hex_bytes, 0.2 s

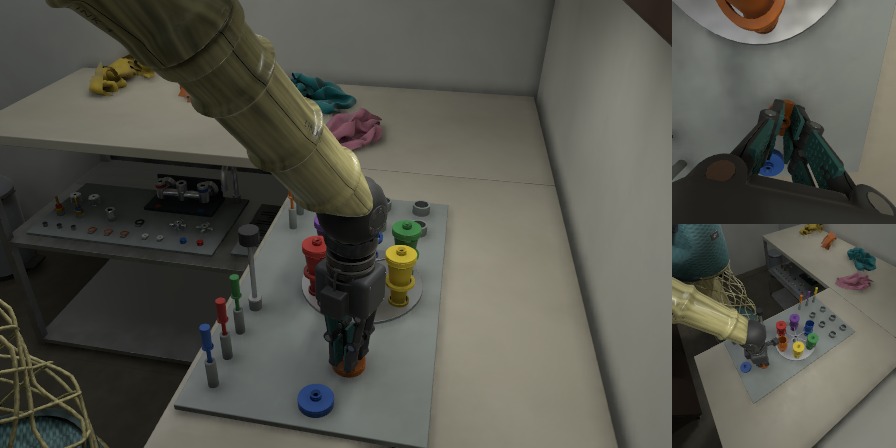R 17 586 607, 0 100 -1, 84 0 -54, 11. Camera 627, 0 53 85, 100 0 0

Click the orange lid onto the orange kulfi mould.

8297EC6CB800800800FFF
